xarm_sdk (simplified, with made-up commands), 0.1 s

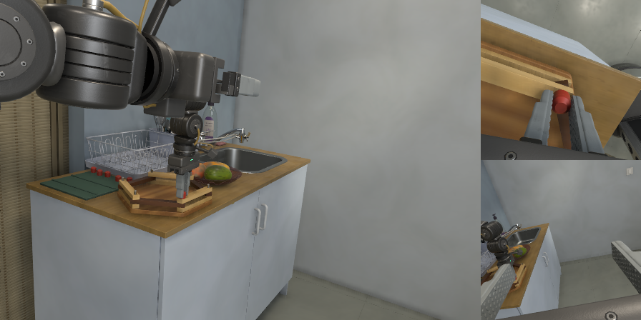R 589 -252 1287, 52 85 -9, 85 -52 0, 110. L 553 349 926, 0 0 -100, -47 -88 0, 20. Base. Camera 569 -764 1311, 13 96 -24, 99 -11 9
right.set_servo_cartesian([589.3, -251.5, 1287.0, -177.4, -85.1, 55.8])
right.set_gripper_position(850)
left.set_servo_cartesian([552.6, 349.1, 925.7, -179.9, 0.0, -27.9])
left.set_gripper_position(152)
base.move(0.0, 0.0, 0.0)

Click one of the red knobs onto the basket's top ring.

right.set_servo_cartesian([588.6, -252.0, 1287.3, -177.4, -85.1, 55.9])
left.set_servo_cartesian([552.9, 348.9, 927.6, -179.9, 0.0, -27.9])
left.set_gripper_position(407)
